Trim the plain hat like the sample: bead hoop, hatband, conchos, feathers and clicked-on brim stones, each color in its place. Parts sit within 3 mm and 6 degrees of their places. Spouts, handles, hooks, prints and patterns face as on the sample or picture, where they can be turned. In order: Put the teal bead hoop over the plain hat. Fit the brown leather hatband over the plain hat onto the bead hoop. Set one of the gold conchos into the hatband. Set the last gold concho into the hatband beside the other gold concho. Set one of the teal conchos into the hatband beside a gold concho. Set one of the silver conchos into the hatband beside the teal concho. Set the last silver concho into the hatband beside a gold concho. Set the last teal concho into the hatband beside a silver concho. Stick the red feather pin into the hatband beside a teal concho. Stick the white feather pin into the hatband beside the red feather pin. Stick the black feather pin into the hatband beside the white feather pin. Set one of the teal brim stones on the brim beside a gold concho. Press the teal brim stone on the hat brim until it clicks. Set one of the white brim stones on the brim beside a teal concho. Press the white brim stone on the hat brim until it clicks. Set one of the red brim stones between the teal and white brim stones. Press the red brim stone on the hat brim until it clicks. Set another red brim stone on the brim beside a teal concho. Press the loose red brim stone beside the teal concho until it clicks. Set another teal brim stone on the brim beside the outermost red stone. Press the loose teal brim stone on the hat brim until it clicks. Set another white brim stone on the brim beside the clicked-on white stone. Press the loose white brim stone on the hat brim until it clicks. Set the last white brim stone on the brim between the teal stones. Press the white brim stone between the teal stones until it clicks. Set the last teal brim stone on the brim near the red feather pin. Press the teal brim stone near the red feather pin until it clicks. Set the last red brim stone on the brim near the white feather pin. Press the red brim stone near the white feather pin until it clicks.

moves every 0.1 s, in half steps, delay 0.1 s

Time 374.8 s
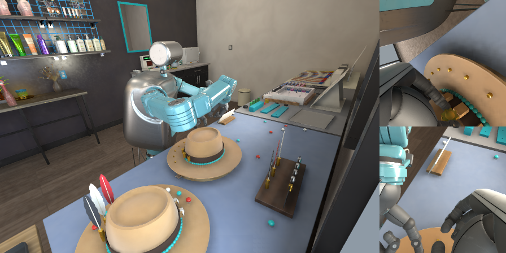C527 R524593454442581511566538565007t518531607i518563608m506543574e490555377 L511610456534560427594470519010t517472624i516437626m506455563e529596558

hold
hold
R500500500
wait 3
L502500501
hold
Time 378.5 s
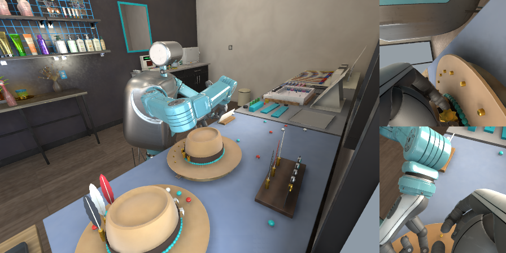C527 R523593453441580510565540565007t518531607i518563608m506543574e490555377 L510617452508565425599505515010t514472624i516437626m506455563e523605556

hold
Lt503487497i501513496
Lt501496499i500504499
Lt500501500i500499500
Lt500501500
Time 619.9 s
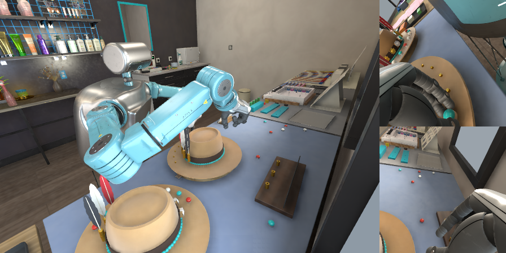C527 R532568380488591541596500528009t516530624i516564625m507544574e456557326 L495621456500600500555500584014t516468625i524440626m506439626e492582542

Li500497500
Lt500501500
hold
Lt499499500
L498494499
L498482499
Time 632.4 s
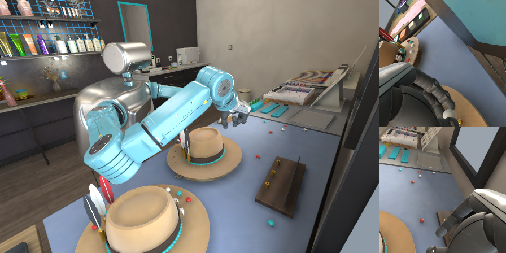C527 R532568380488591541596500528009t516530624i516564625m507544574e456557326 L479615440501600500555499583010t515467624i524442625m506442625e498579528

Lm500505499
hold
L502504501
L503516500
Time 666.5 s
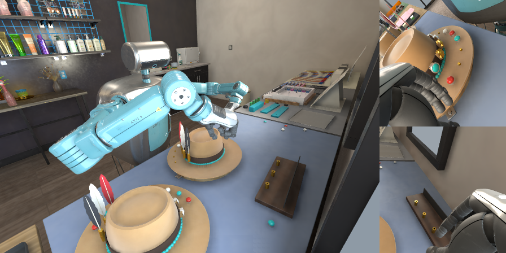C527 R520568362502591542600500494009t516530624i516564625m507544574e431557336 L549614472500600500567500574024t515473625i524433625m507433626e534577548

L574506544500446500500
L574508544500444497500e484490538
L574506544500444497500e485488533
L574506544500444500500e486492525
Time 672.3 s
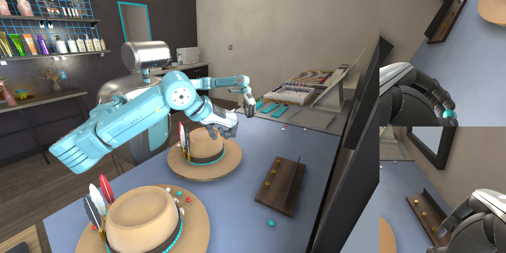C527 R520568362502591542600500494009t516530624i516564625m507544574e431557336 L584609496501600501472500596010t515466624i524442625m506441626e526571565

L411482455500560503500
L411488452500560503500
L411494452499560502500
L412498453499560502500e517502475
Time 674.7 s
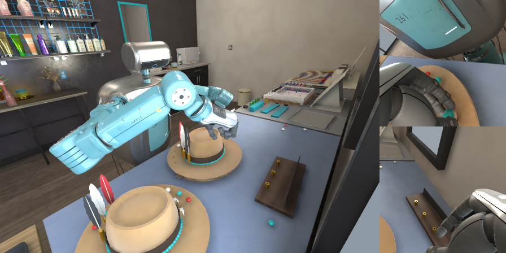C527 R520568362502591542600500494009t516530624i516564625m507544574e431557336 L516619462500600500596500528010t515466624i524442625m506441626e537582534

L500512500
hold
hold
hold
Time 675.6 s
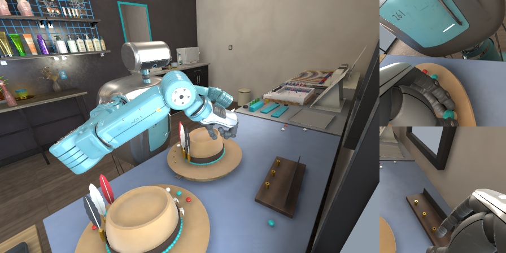C527 R520568362502591542600500494009t516530624i516564625m507544574e431557336 L516621462500600500596500528013t515468625i524441625m507439626e536583535

Lt500502500i500497500m500497500
Lt500503500i500497500
Lt500502500
Lm500499499
Lm500500499
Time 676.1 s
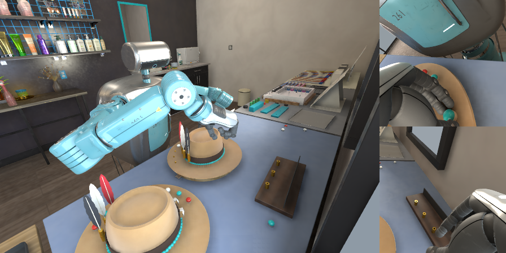C527 R520568362502591542600500494009t516530624i516564625m507544574e431557336 L516621462500600500596500528019t515471625i524437625m507436626e536583535

L500494500t500499500
L498482499
L498480499
hold
hold
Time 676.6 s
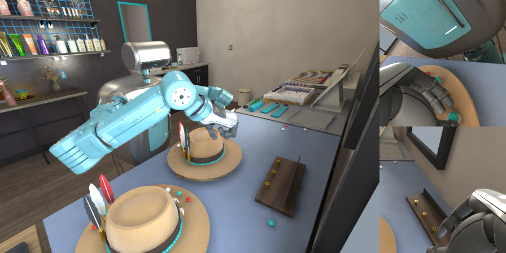C527 R520568362502591542600500494009t516530624i516564625m507544574e431557336 L516618462500600500596500528018t515470625i524437625m507436625e537582534

L500500500
hold
Lt500494500i499505500m500505500
hold
Lt500494500i500505500m500505500
Lt500494500i500505500m500505500
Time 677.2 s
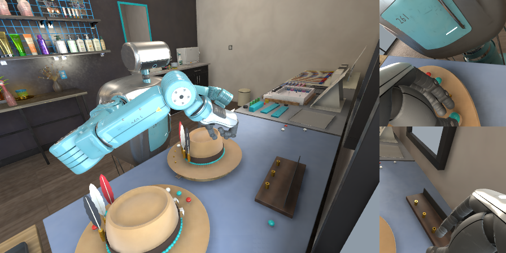C527 R520568362502591542600500494009t516530624i516564625m507544574e431557336 L516618462500600500596500528011t515466625i524441625m507440625e537582534

Lt500494500i500505500m500505500
Lt500494500i500506500m500505500
L500504500t500496499i500505500m500505500
L500512500t501494498i499502499m500502499
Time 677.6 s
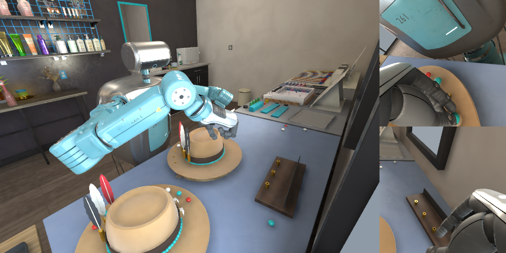C527 R520568362502591542600500494009t516530624i516564625m507544574e431557336 L516618462500600500596500528000t515459625i524446626m507446625e537582534

L502518501t502485494i498507497m499506497
L502524501t502478492i498509496m499508496
L500526503t502484495i499506498m499506498
L499526502t501490497i499503499m500502500
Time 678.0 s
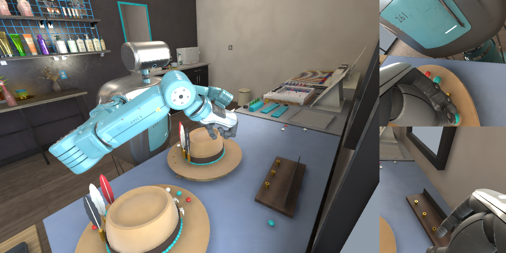C527 R520568362502591542600500494009t516530624i516564625m507544574e431557336 L516619462500600499596500529000t515457624i524449625m506449624e537582534

Lt501493497i499502499m500500501
hold
hold
L499508502t501494498i499501499m500498501
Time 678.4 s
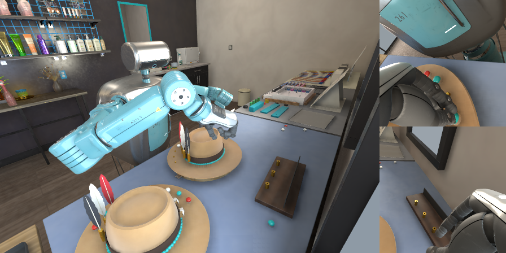C527 R520568362502591542600500494009t516530624i516564625m507544574e431557336 L516619462500600499596500529000t515457624i524449625m506450623e537583535

L500490503t501503500i500494501m501492502
L508470506502494501500t500512500i501490500m501485502
L519456515500486500500t500516500i500487500m500486501
L541470529500472500500i500489500e494476548
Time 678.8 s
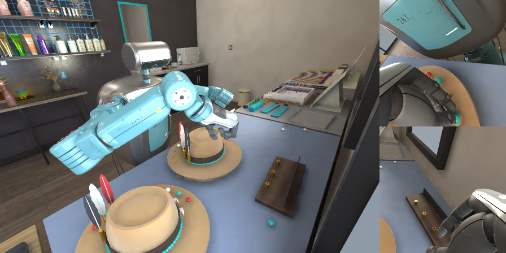C527 R521568362502591542600500494009t516530624i516564625m507544574e431557336 L517616462500600500595500530003t515461624i524444625m506442625e537581535

L561492542500458500500m500496500e485482569
L575504550500448500500e476488577
L580508553500444500500
L583508556500442500500
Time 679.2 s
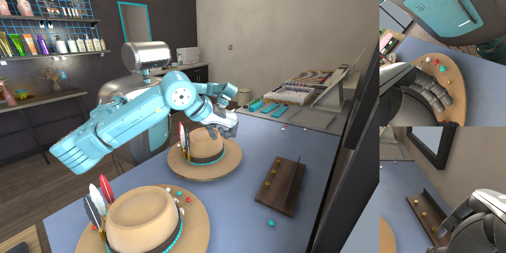C527 R520568362502591542600500494009t516530624i516564625m507544574e431557336 L529613470500600500583500555025t515473624i524433625m506433625e534578548

L583508556500442500500
L583506556500444500500
L583508556500444500500
L583508556501442498500
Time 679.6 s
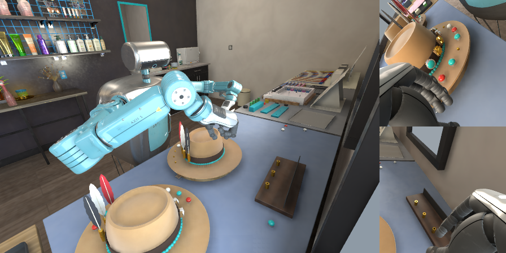C527 R520568362502591542600500494009t516530624i516564625m507544574e431557336 L547614482499600500553500585025t515473624i524433625m506433625e528576561

L580506556501442498500
L579506555501444498500
L577506551500448500500e482486524
L567506544500454500500
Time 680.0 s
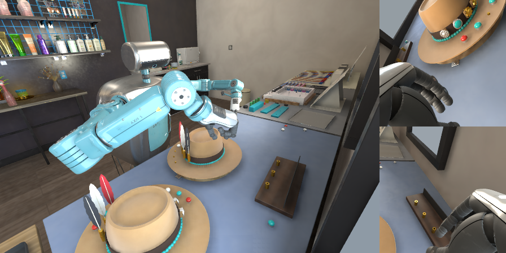C527 R520568362502591542600500494009t516530624i516564625m507544574e431557336 L564616494499600500513500599025t515473624i524433625m506433625e523574569

L553504536500462497500
L536504525501474498500
L523502515500484500500
L512500507500492500500
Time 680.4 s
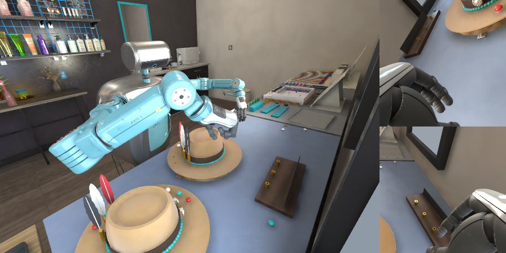C527 R520568362502591542600500494009t516530624i516564625m507544574e431557336 L576617502499600500485500599025t515473624i524433625m506433625e521573571

hold
L500500500
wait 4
L498502499
hold
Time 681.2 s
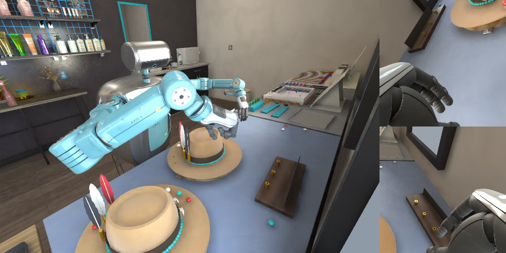C527 R520568362502591542600500494009t516530624i516564625m507544574e431557336 L578617503500600500481500598025t515473624i524433625m506433625e521573571

hold
hold
B499502496
B499509484
B498520467
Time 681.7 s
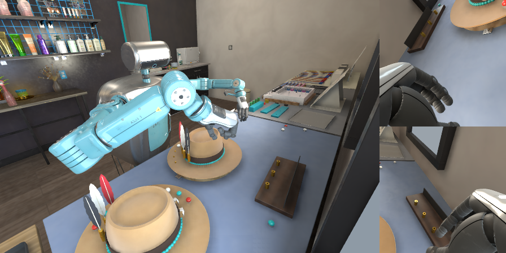C527 R520568361503591542600500494009t516530624i516564625m507544574e430557337 L577617502499600500482500598025t515473624i524433625m506433625e521573571

B497530452
B497536442
B497539436
B497539436
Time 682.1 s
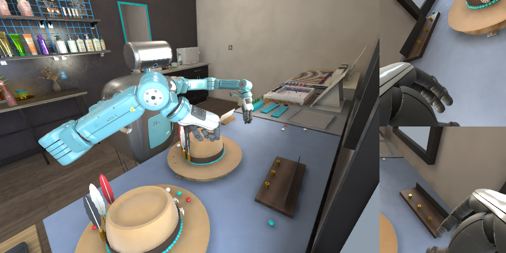C527 R507568360508591541598500480009t516530624i516564625m507544574e415557347 L583617491500600500495500600025t515473624i524433625m506433625e537573567

B497536441
B497530450
B498521464
B499511481
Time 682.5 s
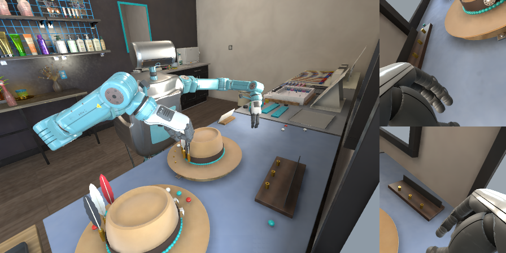C527 R490568361516591539593500463009t516530624i516564625m507544574e397557365 L589617476499600500514500599025t515473624i524433625m506433625e557573559

hold
hold
hold
hold
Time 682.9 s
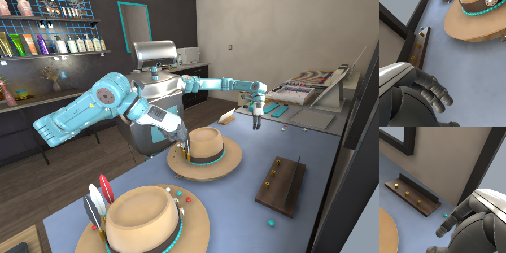C527 R487568361517591539591500460009t516530624i516564625m507544574e394557368 L590617473500600500517500599025t515473624i524433625m506433625e561573557

hold
L510500503500494500500
L524502505500486500500
L541502509500476500500
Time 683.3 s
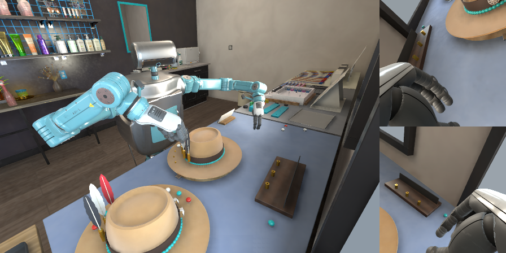C527 R487568361517591539592500460009t516530624i516564625m507544574e394557368 L591617473500600500514500599025t515473624i524433625m506433625e561573557

L558504514500466500500
L574504519500458500500
L585506520500450500500
L593506520500444500500
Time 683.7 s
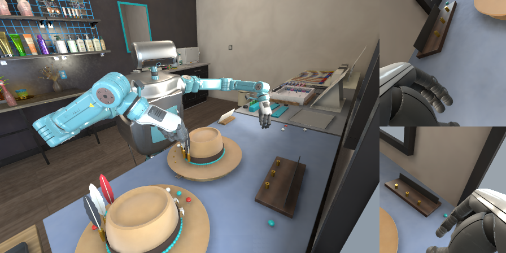C527 R487568361517591539592500460009t516530624i516564625m507544574e394557368 L604618476499600500487500599025t515473624i524433625m506433625e561573556

L596508523501442498500
L596506523500444497500
L591506522500448497500
L577506518501454498500
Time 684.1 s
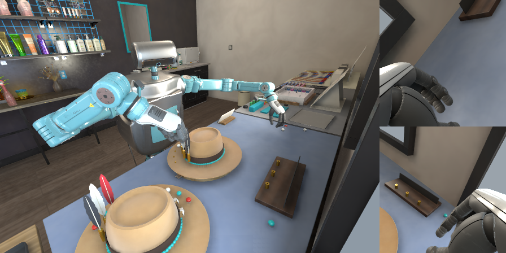C527 R487568361517591539592500460009t516530624i516564625m507544574e394557368 L624619481499600500449500586025t515473624i524433625m506433625e562573552

L563504513501462498500
L546502510501474498500
L530502507500484500500
L515500504498492499500
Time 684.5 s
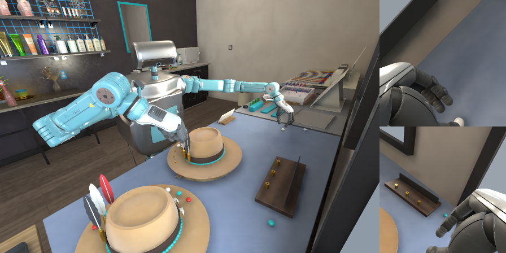C527 R487568361517591539592500460009t516530624i516564625m507544574e394557368 L636620483499600500429499571025t515473624i524433625m506433625e564573545

L504500501
L500500500501498498500
L500500500
hold
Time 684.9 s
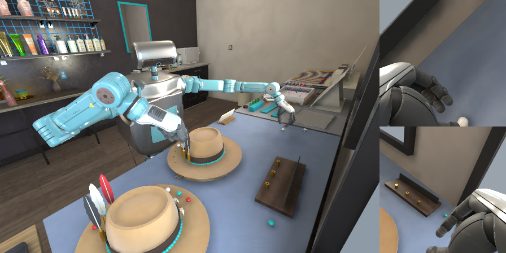C527 R487568361517591539592500460009t516530624i516564625m507544574e394557368 L638620484499600500427500569025t515473624i524433625m506433625e564573544

L500502500
L499512502e500498503
L499524502e500502503
L499532502e499508502
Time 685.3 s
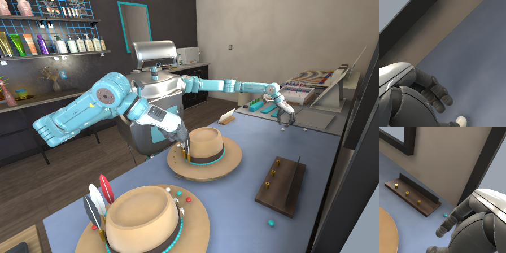C527 R487568361517591539592500460009t516530624i516564625m507544574e394557368 L638622484500600500427500569025t515473624i524433625m506433625e564573544

L499538502
L500534500
L500526500
L500512500
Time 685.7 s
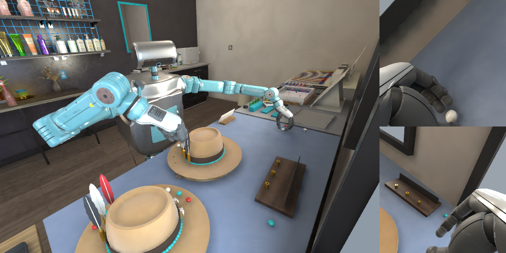C527 R487568361517591539592500460009t516530624i516564625m507544574e394557368 L637629484499600500427500569025t515473624i524433625m506433625e564576544

hold
L500500500
hold
Lt500498500i500503500m500503500
Lt500495500i500505500m500505500
Li500505500m500505500
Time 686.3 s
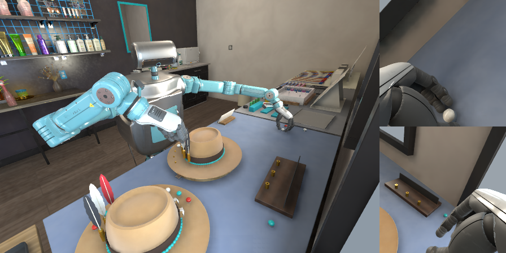C527 R487568361517591539592500460009t516530624i516564625m507544574e394557368 L637630484499600500427500569024t515473624i524434625m506434625e564576544

Lt500496500i500506500m500505500
Lt500497500i500506500m500505500
Lt500497500i500506500m500505500
Lt500501500m500500499
